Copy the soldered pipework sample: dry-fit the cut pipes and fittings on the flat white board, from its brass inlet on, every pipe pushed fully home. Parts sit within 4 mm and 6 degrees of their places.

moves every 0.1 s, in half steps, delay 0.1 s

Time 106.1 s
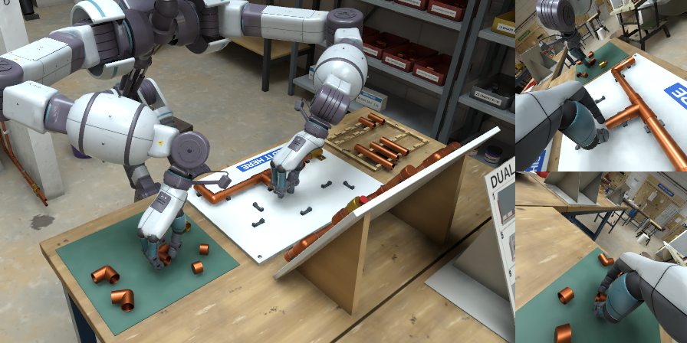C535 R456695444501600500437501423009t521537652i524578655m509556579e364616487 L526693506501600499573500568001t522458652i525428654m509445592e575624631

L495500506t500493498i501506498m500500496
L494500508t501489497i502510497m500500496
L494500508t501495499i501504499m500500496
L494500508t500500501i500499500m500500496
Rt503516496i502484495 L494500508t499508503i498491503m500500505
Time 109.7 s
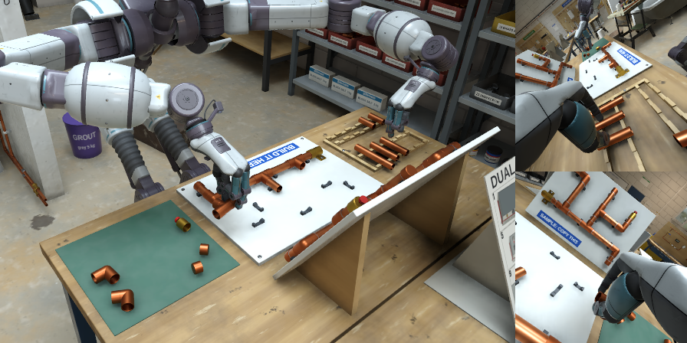C535 R493678478507599489574488434009t522537653i524578655m509556579e355610490 L615680571500600499573501568014t521466653i523418655m509446593e583626683

R531502529497462500500 L518514513
R531500529496464502500e513492498
R531500529496464502500e520488498
R532498530496462502500e523490498
R532502530495462503500e524494497
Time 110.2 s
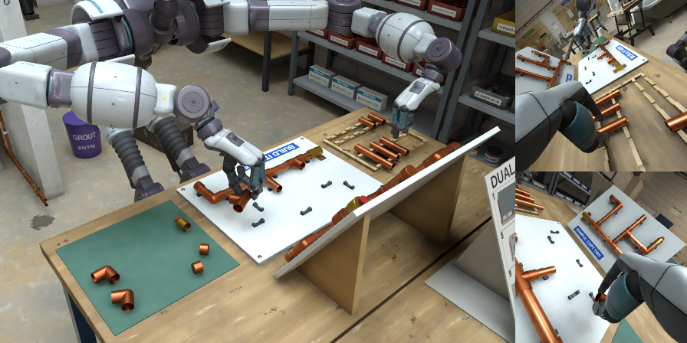C535 R501678486509599488592487464009t522537653i524578655m509556579e359609490 L619683574500600500573500568014t521466653i523418655m509446593e583628684

R533498529493462502500e524492497 L501498498
R531500529494462500500e528490498
R529502530496462502500
R531500529495464503500
R532504530493464505500
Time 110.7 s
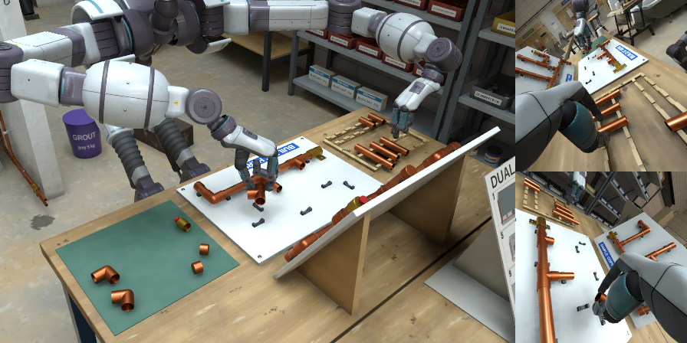C535 R510679494511598485599488499009t522537653i524578655m509556579e366607489 L619682574500600500573500568014t521466653i523418655m509446593e583628683

R532504530495462503500
R532504530495462503500
R531506529493464505500e541506495
R532508530493464505500e548506496
R532510530493462505500e544514495
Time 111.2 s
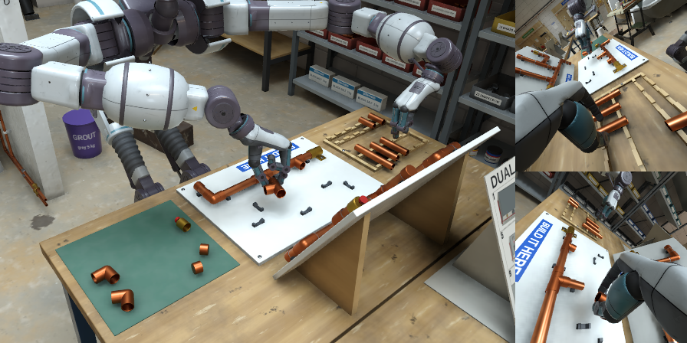C535 R518680502513598483594494532009t523537653i524578655m509556579e376607487 L619683573500600500573500568014t521466653i523418655m509446593e583628683

R531516529493464505500e544520495
R526526525495468503500e545522496
R522536521496474505500
R514538512497486503500
R505538504
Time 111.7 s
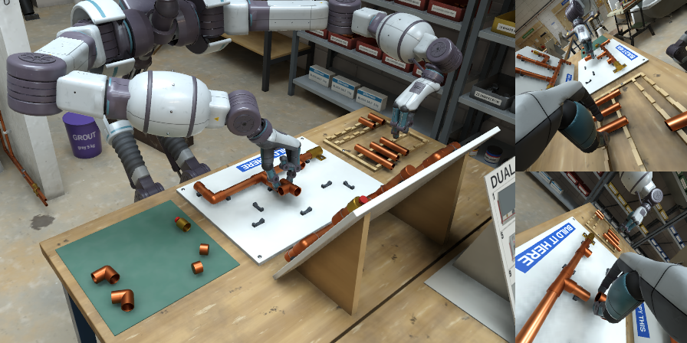C535 R526688508514597481581500558009t523537653i524578655m509556579e389613486 L619683574500600500573500568014t521466653i523418655m509446593e583628683

R500522500
Rt501515496i502483495
hold
hold
R496502502498498499500 L487502502
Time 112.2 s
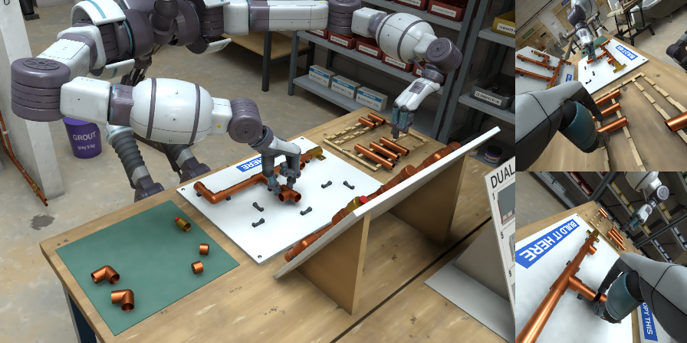C535 R526690508514597481581500558009t522537653i523578655m509556579e390615486 L619683574500600500573500568014t521466653i523418655m509446593e583628683

R492504503498496499500 L475506505
R492504503498496499500 L475516505
R495502503 L485528505498500499500
R496502505 L493536502e500506506
R498502506 L500538500
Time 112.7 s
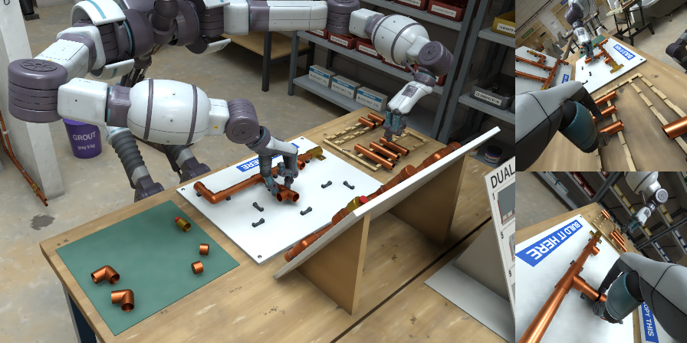C535 R524691509515597481580500560009t522537653i523578655m509556579e388616486 L614687575501600500573499569014t521466653i523418655m509446593e583629687

R497502503 L501534498
L500528500
R499502502 L500516500
R497502503
R496502505503500503500
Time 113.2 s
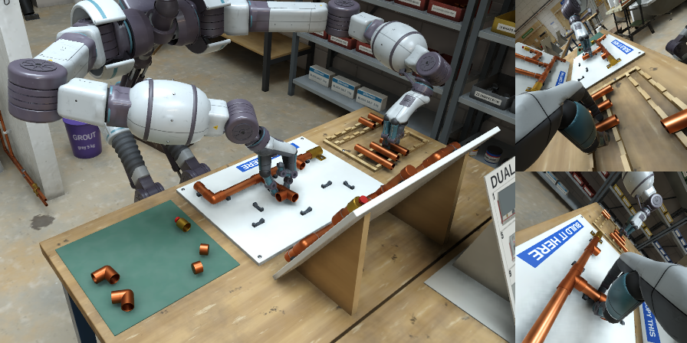C535 R524692510515597481580500560009t522537653i523578655m509556579e388616486 L614694574501600500573500569014t521466653i523418655m509446593e583631687

R496500505507500504500
R499498502507500504500
R500500500503500503500
hold
hold
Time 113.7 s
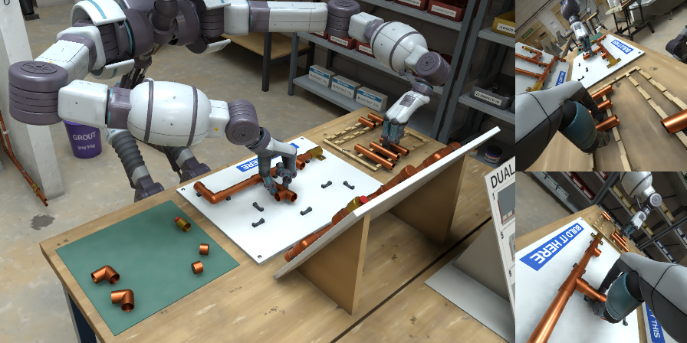C535 R523692511513598484580499560009t522537653i523578655m509556579e388617486 L614694574501600500573500569014t521466653i523418655m509446593e583631687

hold
R499500502506498505500 L497500500500502500500t500498500i500503500
R499500502515498510500 Lt500495500i501506500
R499500502518498513500e518508500 L497500500500502500500
R499500504518500513500 L500500500t500496500i501506500
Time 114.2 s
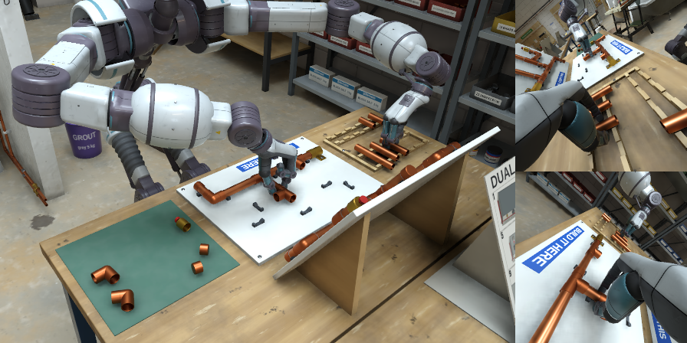C535 R523692511508599491579499561009t522537653i523578655m509556579e389618486 L614694574501600500573500568009t521463653i523422655m509446593e583631687

R498500506514500512500 Lt500498499i500503499
R499498504509500508500 Lt501492498i501509497m500500497
R497500503505500504500 Lt501485496i502515495m500501496
Lt502483495i503516495m500501496
R499500502t500516496 Lt502483495i503516495m500500496
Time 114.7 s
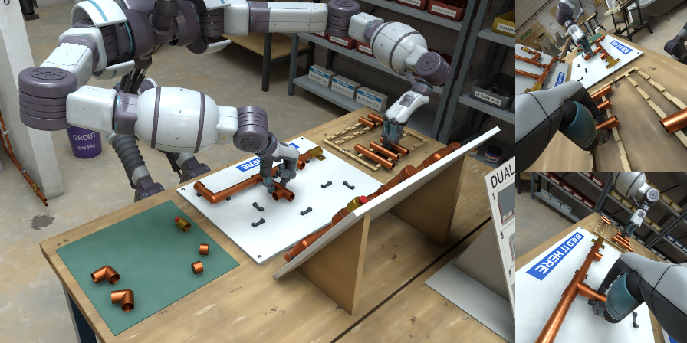C535 R522692513501600500579499561009t522537653i523578655m509556579e393620486 L614694574501600500574500568005t521461653i524425655m509447589e583632687

Lt502483495i503517495m500500496
Lm500500496
Lm500500496
hold
Rt501511497i502488497 L500494500m500500496
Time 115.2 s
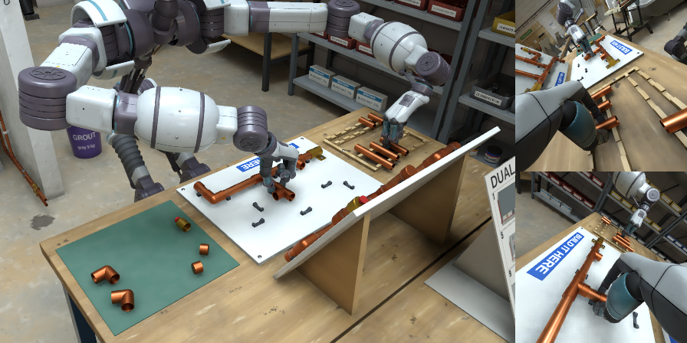C535 R522692513501600500579499561009t521537653i523577655m509556579e393620486 L614694574501600500574500568005t521461653i524425655m509446584e583632687

Rt500503499i500497499 L500474500
Rt500499500i500501500 L494450495e501476496
L477436475t503483495m500499498
Rt500499500 L454438453498500499500
Ri500501500 L436456433497500497500
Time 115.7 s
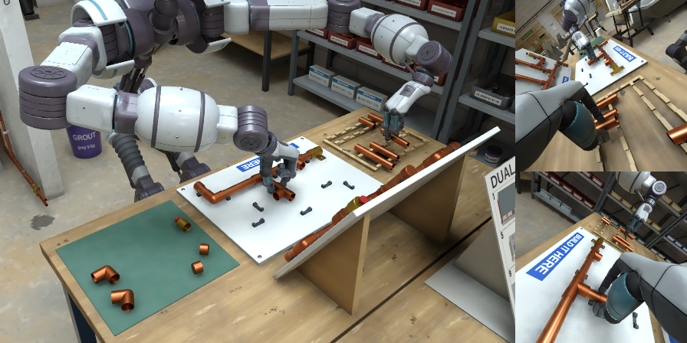C535 R522692513501600500579499561012t521535653i523580655m509556579e393620486 L611683571501600499574500568005t521461653i524425655m509446580e583628686

R500496500t500497500i499503500 L427476422495500496500m500498499e502486470
R500476500t501493500i499507500m500499505 L423488418495500496500e501486464
R497456495500502500500t501494500m500498509 L421492417495500496500e501490459
R486444480500514500500t501497500m500498509 L420496418494500498500e501492453
R475450465502526501500m499500507 L420498418494500498500e500494448
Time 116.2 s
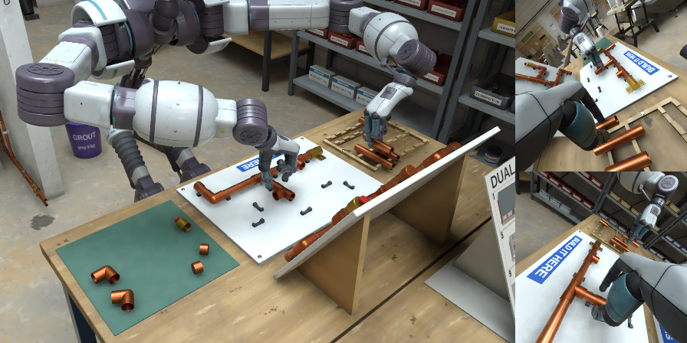C535 R521686512501600500580499560021t521529653i522586655m509554586e392618486 L591678550505600496574499568006t521461653i524425655m509444578e583625677

R466464453500534500500m500500503 L420498416494498498500e499494446
R463482448500536500500m500500503 L420502416494498498500e497496445
R463488445500538500500m500500503 L421500417494500498500e495492438
R463492448500538500500 L423500418494500495500e493494434
R463494448500536500500 L421500417494500495500e490494431
